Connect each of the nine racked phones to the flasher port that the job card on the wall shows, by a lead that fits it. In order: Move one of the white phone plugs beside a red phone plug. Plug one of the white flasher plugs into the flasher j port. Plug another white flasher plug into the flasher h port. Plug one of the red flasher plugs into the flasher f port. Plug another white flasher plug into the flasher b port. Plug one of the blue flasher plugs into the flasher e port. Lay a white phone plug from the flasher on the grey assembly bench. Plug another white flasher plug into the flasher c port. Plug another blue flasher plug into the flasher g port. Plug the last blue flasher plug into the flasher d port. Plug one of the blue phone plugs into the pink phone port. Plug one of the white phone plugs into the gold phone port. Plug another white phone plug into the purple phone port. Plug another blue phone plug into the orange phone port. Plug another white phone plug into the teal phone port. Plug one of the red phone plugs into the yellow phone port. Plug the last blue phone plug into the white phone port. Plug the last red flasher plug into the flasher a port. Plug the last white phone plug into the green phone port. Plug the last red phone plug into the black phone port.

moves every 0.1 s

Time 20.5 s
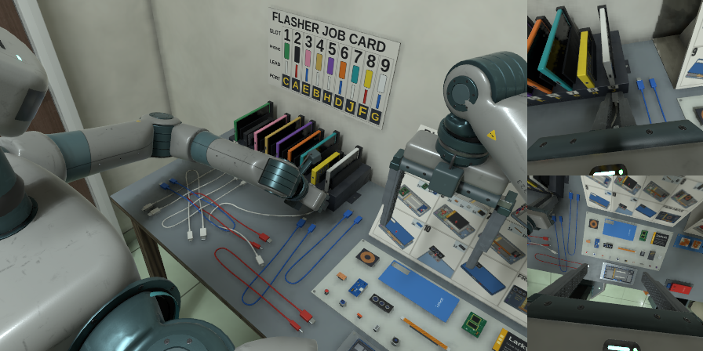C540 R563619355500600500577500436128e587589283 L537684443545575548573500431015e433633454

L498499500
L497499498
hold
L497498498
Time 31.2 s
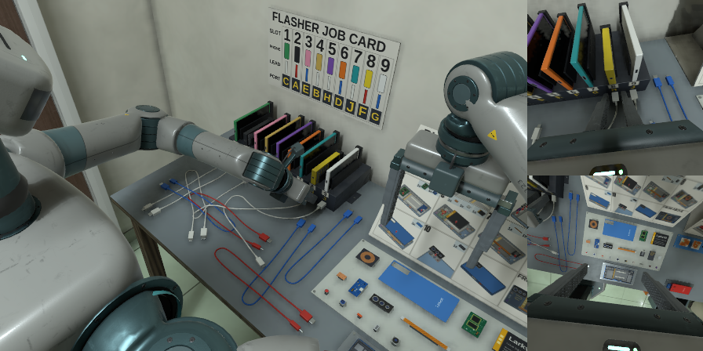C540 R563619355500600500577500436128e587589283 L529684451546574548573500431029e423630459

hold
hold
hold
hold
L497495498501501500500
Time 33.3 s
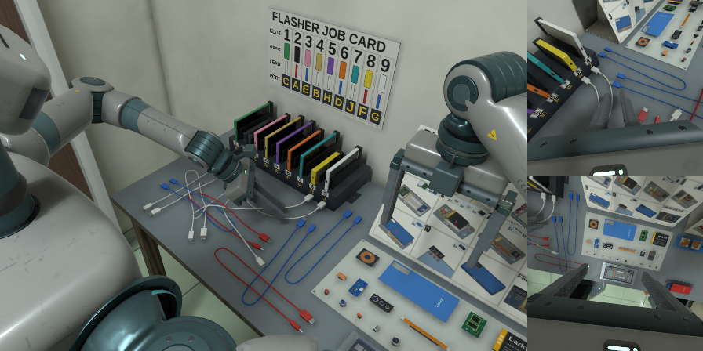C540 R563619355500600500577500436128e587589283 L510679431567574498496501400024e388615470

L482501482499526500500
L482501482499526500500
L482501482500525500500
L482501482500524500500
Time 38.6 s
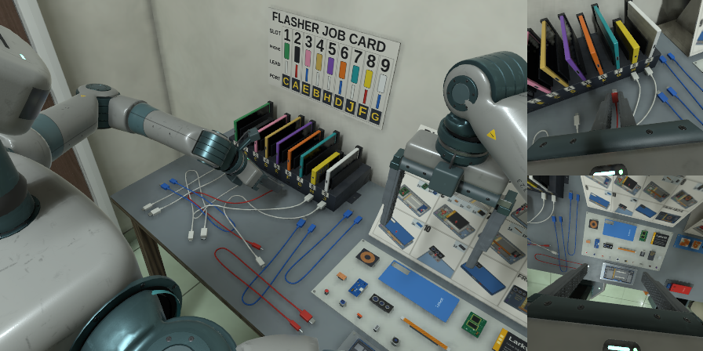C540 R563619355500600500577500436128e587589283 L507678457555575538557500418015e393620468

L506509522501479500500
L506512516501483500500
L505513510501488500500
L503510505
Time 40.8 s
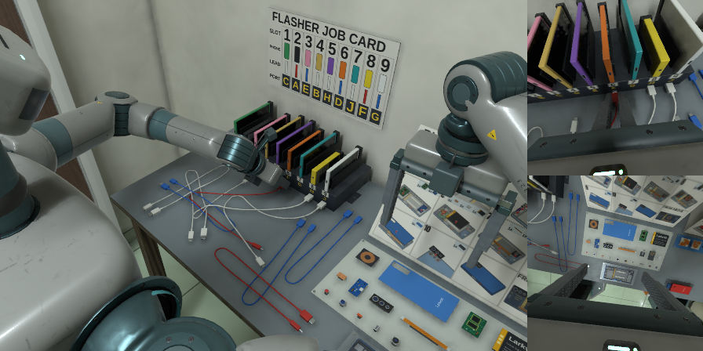C540 R563619355500600500577500436128e587589283 L512684465544577546573500431015e404624466

L508499509
L507499509
L505499506
L505499506
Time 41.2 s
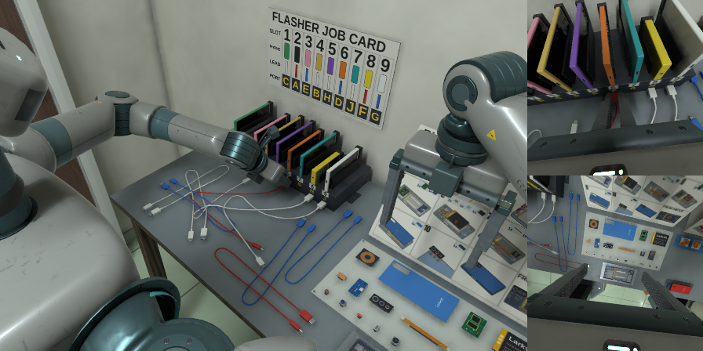C540 R563619355500600500577500436128e587589283 L513684466544578546573500431015e405624466

L503499504e502498500
L501499502
L499499500
L498499499
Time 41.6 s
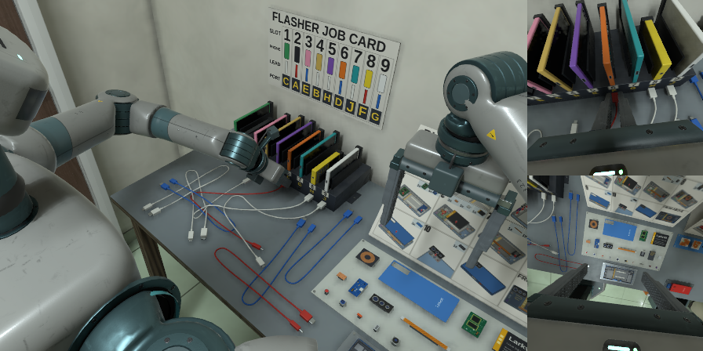C540 R563619355500600500577500436128e587589283 L513684466544577546573500431015e405623466

L498499498
hold
hold
L498499499500500500514
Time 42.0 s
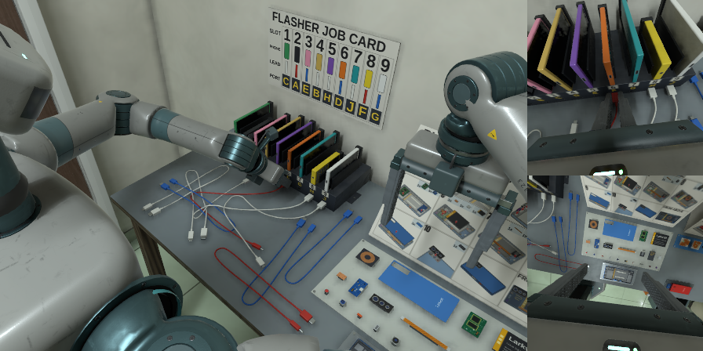C540 R563620355500600500577500436128e587589283 L513684466545576547573500432015e405624466

L498499499500500500509
hold
hold
L499499500
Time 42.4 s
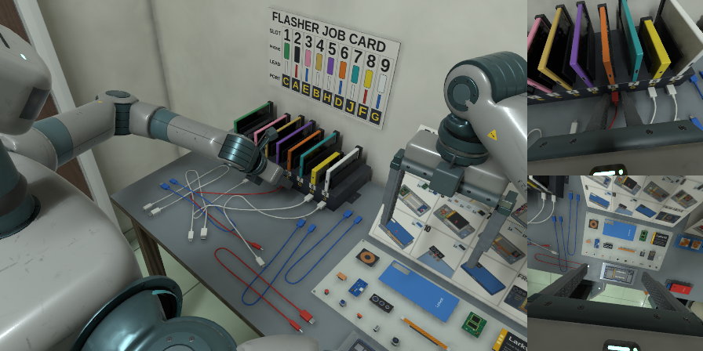C540 R563619355500600500577500436128e587589282 L513684466544576547573500432029e404624466

hold
L499498499
L496492497500502499500
L493485493501504499500
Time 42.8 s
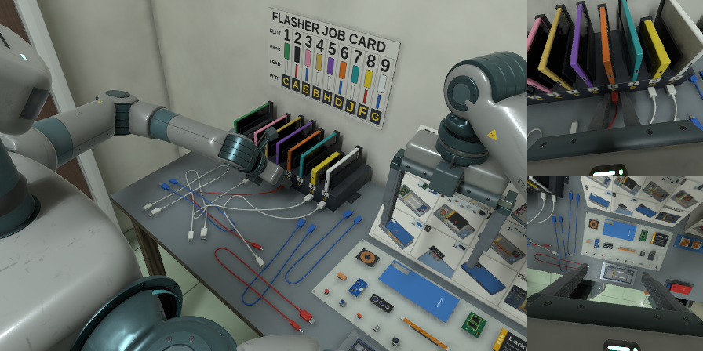C540 R563619355500600500577500436128e587589283 L513683466545576547573500431024e404624466

L488481490502509498500
L485482486502514498500
L482488485501519499500
L480494485500522499500e459487506
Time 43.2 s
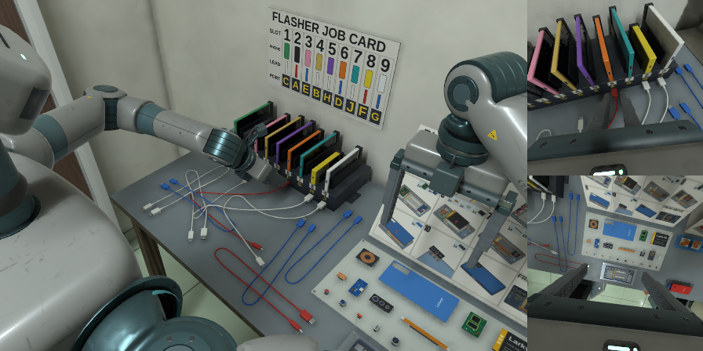C540 R563619355500600500577500436128e587589282 L509678462552574541562500422024e396621468

L480498485500524500500e458486505
L479500484500525500500e459486503
L480500484500525500500e460485502
L479501484499525500500
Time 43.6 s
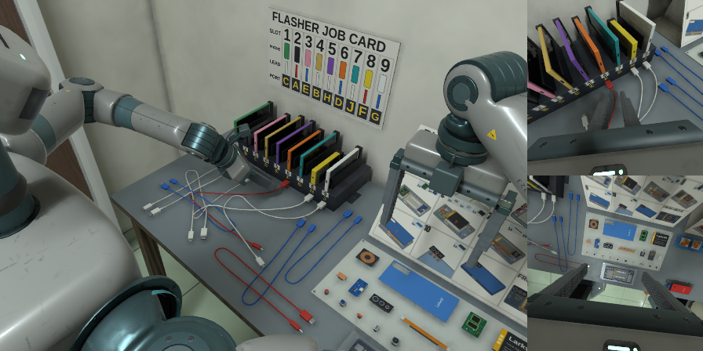C540 R563619355500600500577500436128e587589283 L502678456562575525538500407024e382616469

L480500485499525500500
L480500484499525500500
L480500484499525500500
L480501484500525500500
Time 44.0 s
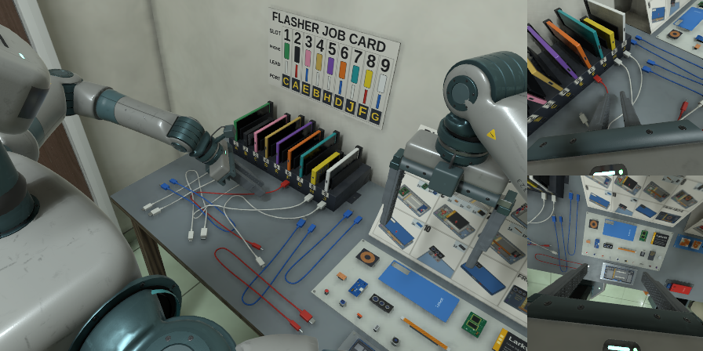C540 R563619355500600500577500436128e587589283 L495678451566575506509500400024e370610469

L480500484500525500500
L480500484500525500500
L480500484499525500500e492478500
L480500485499525500500e494482500
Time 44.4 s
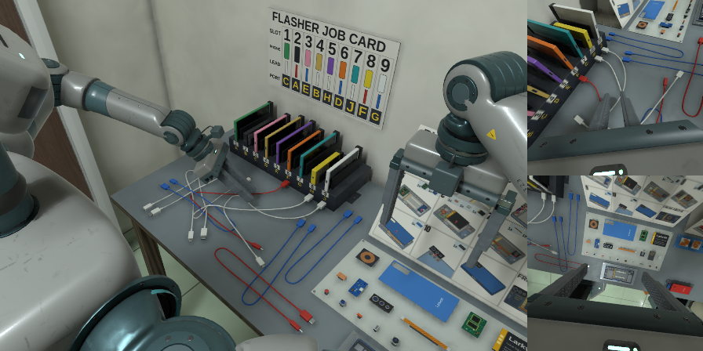C540 R563619355500600500577500436128e587589283 L489679446565575487480499402024e365603469

L480500485500524500500e494488500
L480500484500525500500
L480500484500525499500
L480499483500526499500
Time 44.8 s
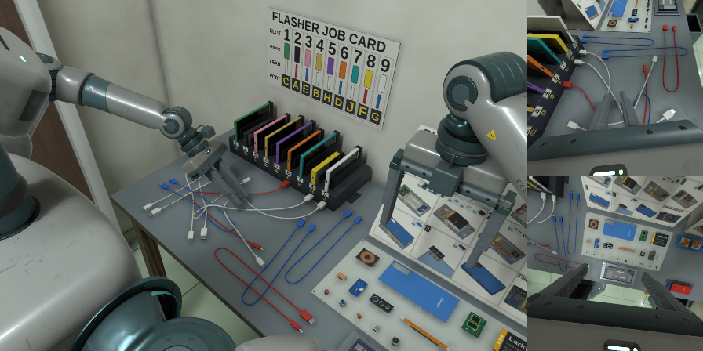C540 R563619355500600500577500436128e587589283 L482679441559575469454499411024e362601469

L480500483500525500500
L480500482500525500500
L481500483499525500500
L480501483499525500500e512505502
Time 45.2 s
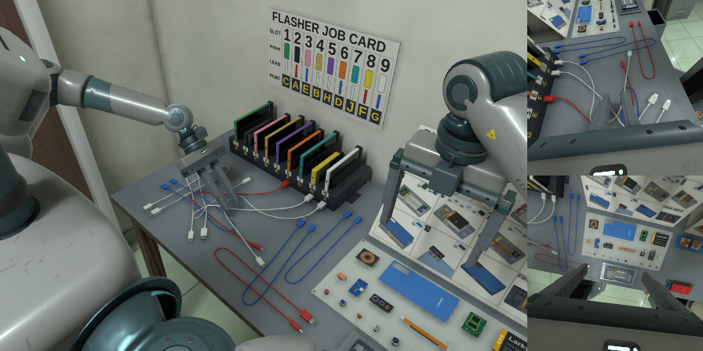C540 R563619355500600500577500436128e587589283 L476679437549575455433500426024e362604468

L480500484500525500500e512505502
L480500484500525500500e516502503
L480500484500525500500e517504503
L480500484500525500500
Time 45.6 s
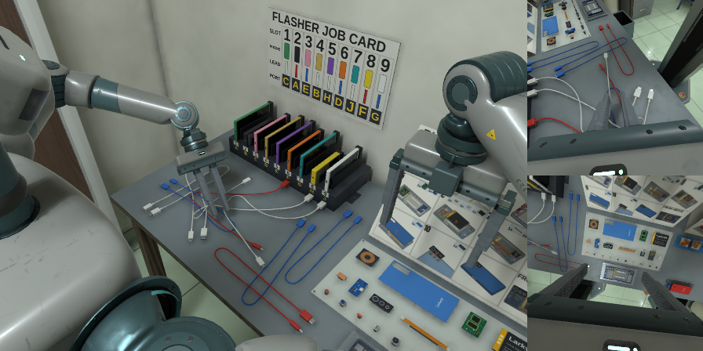C540 R563619355500600500577500436128e587589283 L469680431532574441412499452024e366605469

L480501485500525500500
L480500484500525500500
L481500485500524500500
L482500486500523500500
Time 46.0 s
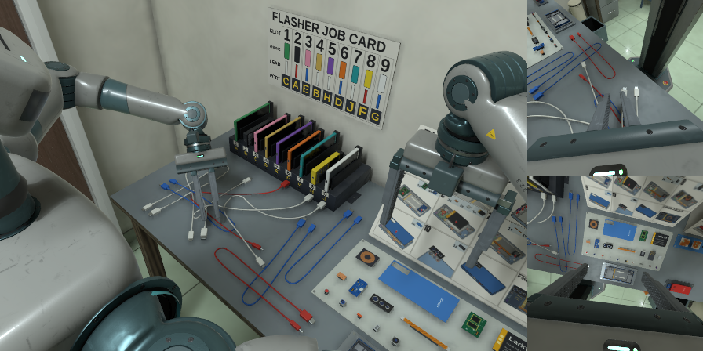C540 R563619355500600500577500436128e587589283 L464680426516574435403500476024e371606470

L485501489500518501500
L490500492500513501500
L494500495500507500500
L497499497500504500500
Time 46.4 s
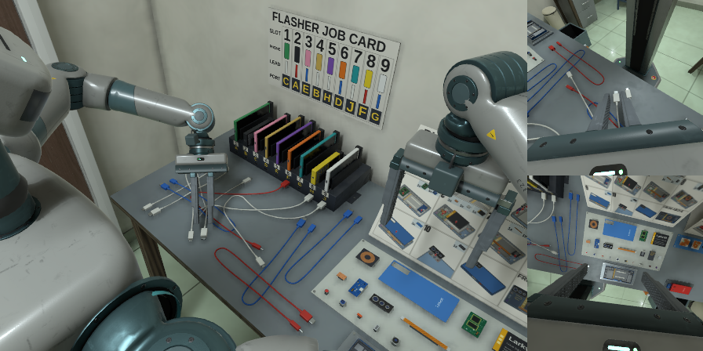C540 R563619355500600500577500436128e587589283 L459680423502574433400499496024e375607470

hold
L498499499
hold
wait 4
L500503498504500499500e503494501
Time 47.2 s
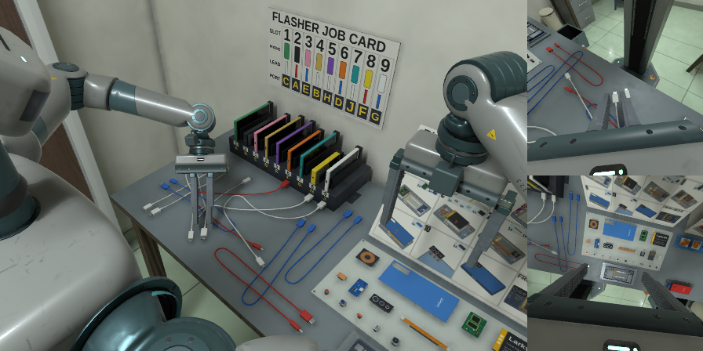C540 R563619355500600500577500436128e587589283 L459680422501574433400499498024e376607470

L500507496507501499500e504494501
L500511495509501499500
L500512495508501499500
L500512497
